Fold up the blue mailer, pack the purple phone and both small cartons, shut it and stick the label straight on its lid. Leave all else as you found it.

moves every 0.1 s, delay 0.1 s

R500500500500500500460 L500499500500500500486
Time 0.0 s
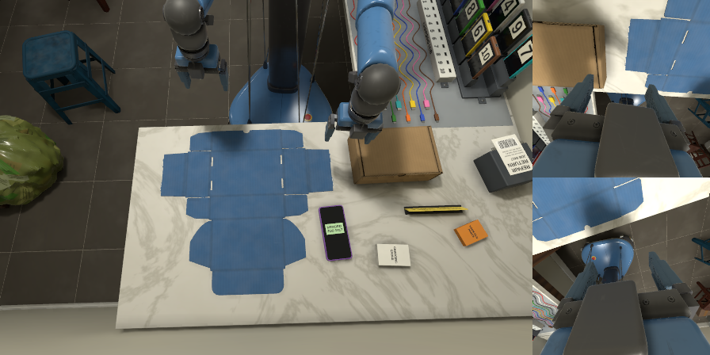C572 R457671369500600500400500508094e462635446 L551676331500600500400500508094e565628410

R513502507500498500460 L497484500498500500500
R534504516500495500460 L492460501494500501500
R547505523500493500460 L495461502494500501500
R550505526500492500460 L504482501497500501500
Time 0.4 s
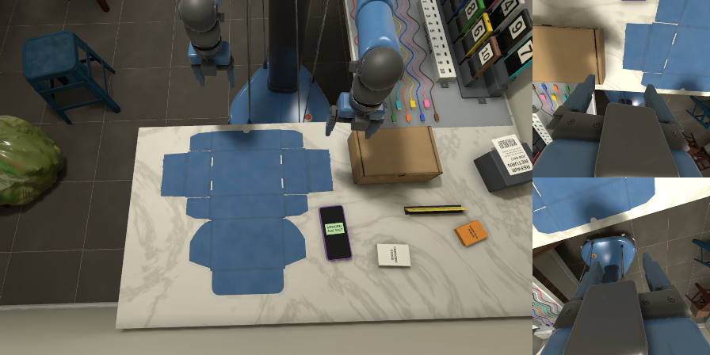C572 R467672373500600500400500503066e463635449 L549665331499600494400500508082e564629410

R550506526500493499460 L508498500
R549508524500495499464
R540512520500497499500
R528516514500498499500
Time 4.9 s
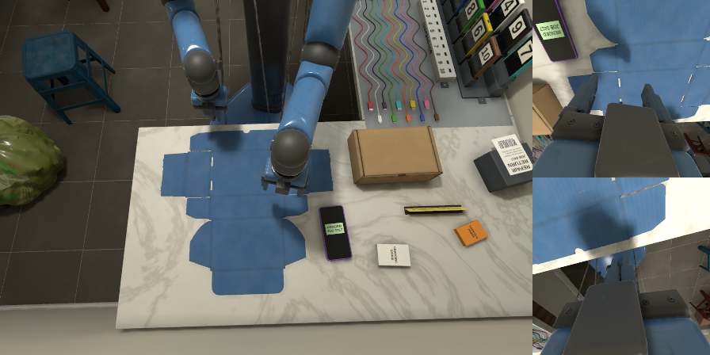C572 R459702362500600500400500506007e434657437 L509686299498600493402499521080e532651376

R500510501 L521510500501494494500
R501517502 L540519499501490489500
R501512501 L549522499502488487500
L549522499503487487500
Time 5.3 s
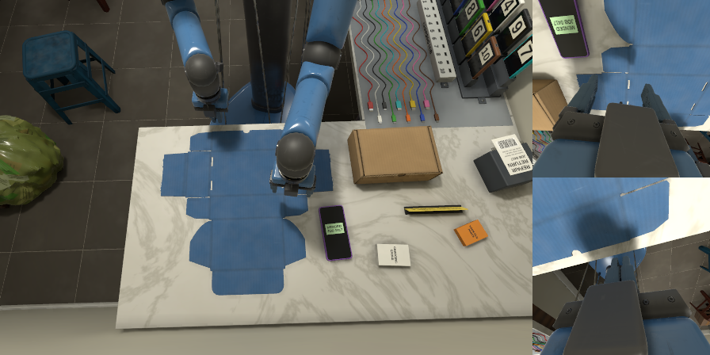C572 R459707363500600500400500506007e433657438 L520691299509599495401510511080e534652377

R500500500 L546523498502490489500
L541524498501493492500
L530524499501496496500
L518520500
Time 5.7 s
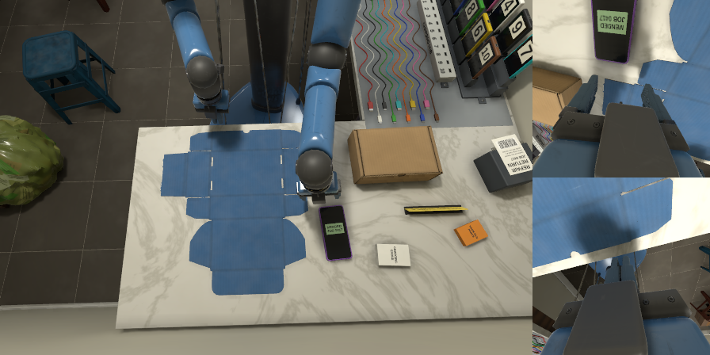C572 R459707363500600500400500506007e433657438 L540702298524597501403524498080e537652377

L508511500
L503504500
L500500500
hold
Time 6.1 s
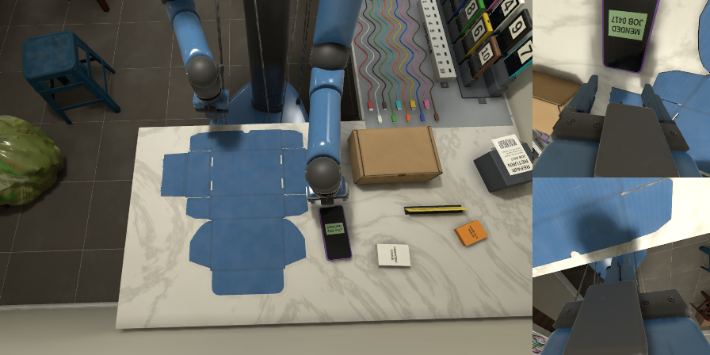C572 R459707363500600500400500506007e433657438 L543706298524597501403524497080e538652377

hold
hold
R501500500
hold
hold
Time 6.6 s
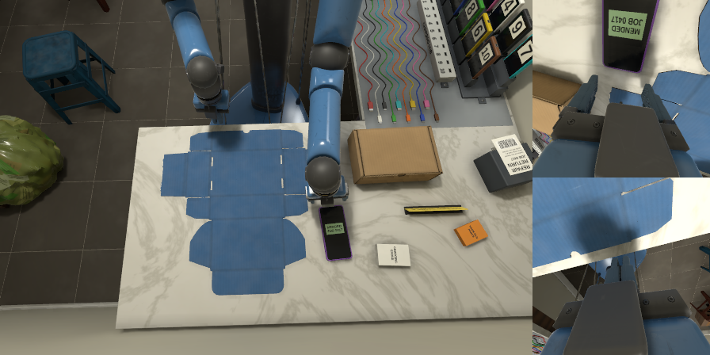C572 R459707363500600500400500506007e433657438 L543706298524597501403524497080e538652377

hold
L500505500
L499510499
L497510499
L495507499
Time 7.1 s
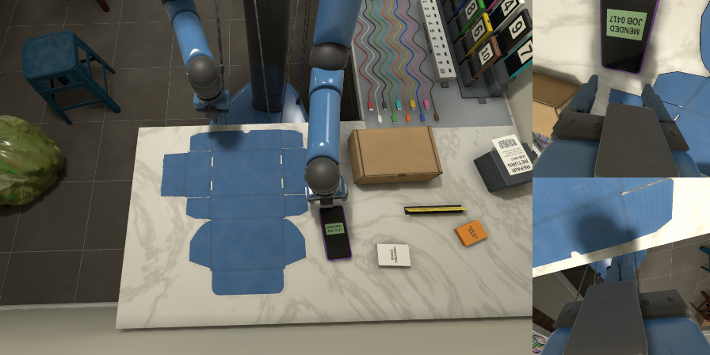C572 R459707363500600500400500506007e433657438 L543709298524597501403524497080e538652377

L489504500
L484501500
L481500500
L481500500
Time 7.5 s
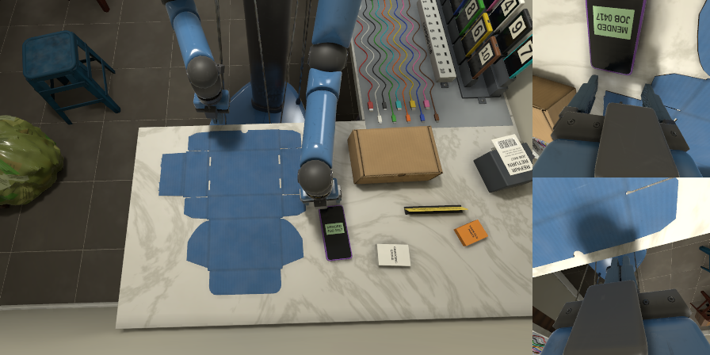C572 R459707363500600500400500506007e433657438 L538711298524597501403524497080e537652376

L481500499
L483499500
L491498500
L498493500
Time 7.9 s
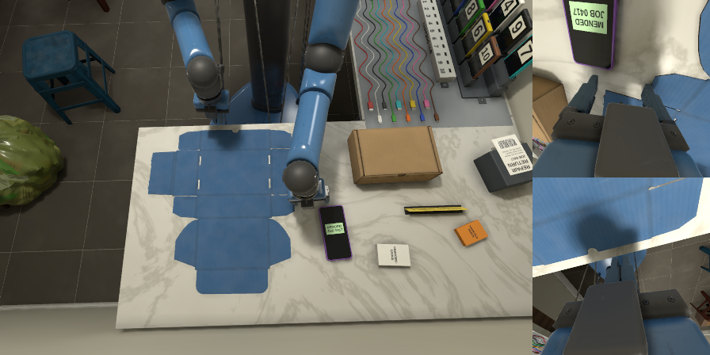C572 R459707363500600500400500506007e433657438 L530710298524597501403524498080e534651375

L489480504498500502500
L475470509497500504500
R500499501 L462477515496501506500
L452490518495501507500
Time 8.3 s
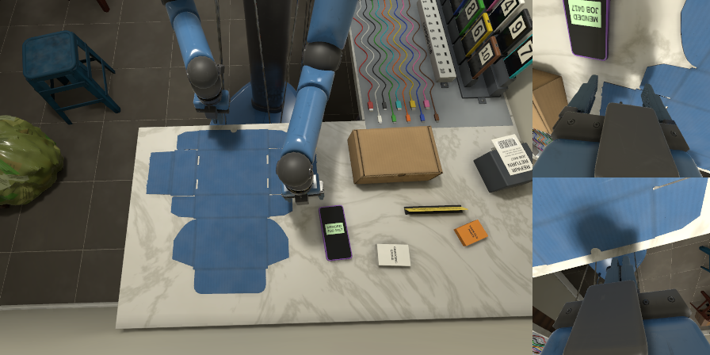C572 R459707362500600500400500506007e433657438 L522701300520598497402520497080e533652379

L448497520494500508500
R500501500 L448499520494500509500
R500505499 L449502519494501509500
R500508499 L451506518494501508500
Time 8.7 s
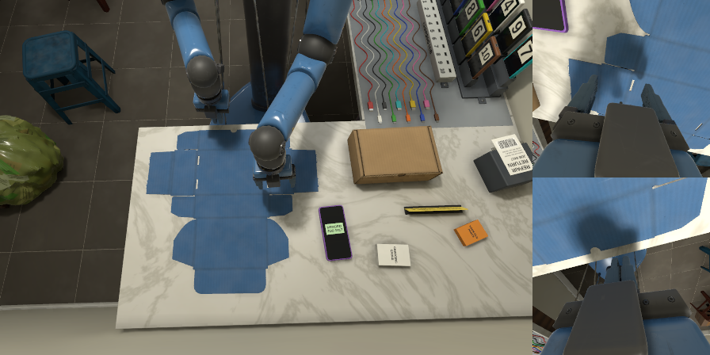C572 R459707363500600500400500506007e433657438 L502700308510599490400509496080e531654385

R500506499 L464515514496501506500
L480521507498500504500
R500500500 L492516503499500502500
L498506501
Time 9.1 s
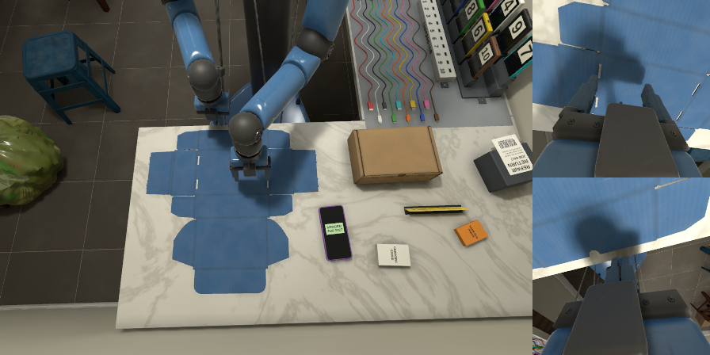C572 R459709362500600500400500506007e433657438 L487705313501599483400500497080e530655390

hold
hold
R501507502500501500500 L500508501500501500500
R502513503500502500500 L500516502500502500500
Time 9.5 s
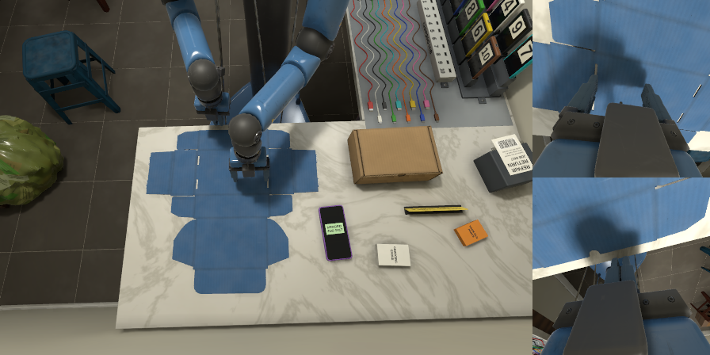C572 R459709362500600500400500506007e433657438 L486707314500598483400500497080e530655390

R502512500 L500517503
R501507497 L500514502
R500503494 L500511502
R500501492 L500514503
